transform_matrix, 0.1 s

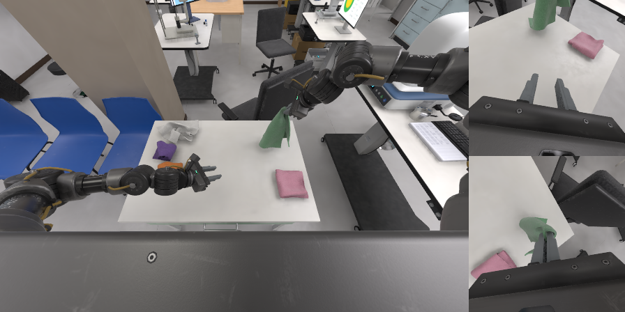R 628 -222 1087, 48 20 -85, 85 -32 41, 3. L 410 78 948, 44 -66 -61, -85 -53 -4, 34. Base. Camera 120 0 1539, 53 0 -85, 0 -100 0
right matrix: 0.196 0.854 0.482 0.628 0.925 -0.324 0.198 -0.222 0.326 0.407 -0.853 1.087; gripper: 0.003
left matrix: 0.294 -0.849 0.440 0.410 -0.534 -0.528 -0.660 0.078 0.792 -0.041 -0.609 0.948; gripper: 0.034
base: 0.000 0.000 0.000

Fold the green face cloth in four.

right matrix: 0.161 0.860 0.484 0.619 0.956 -0.257 0.140 -0.205 0.245 0.440 -0.864 1.109; gripper: 0.000
left matrix: 0.296 -0.824 0.484 0.408 -0.493 -0.565 -0.661 0.073 0.818 -0.043 -0.574 0.950
